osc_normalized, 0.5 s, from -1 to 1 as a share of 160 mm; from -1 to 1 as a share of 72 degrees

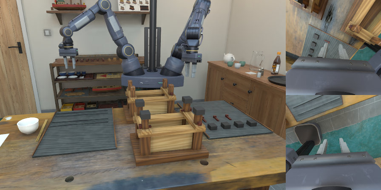R 248 -553 281, 0 0 -100, -1 -100 0, 40. L 464 204 283, 10 -2 -99, -84 -54 -7, 36. Base. Camera 1590 -26 562, -94 -3 -34, -3 100 0

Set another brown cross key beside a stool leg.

[0.001, 0.002, 0.001, 0.000, 0.000, 0.000, 0.27, -0.022, 0.779, -0.160, -0.040, 0.004, 0.447, 0.34, 0.000, 0.000, 0.000]
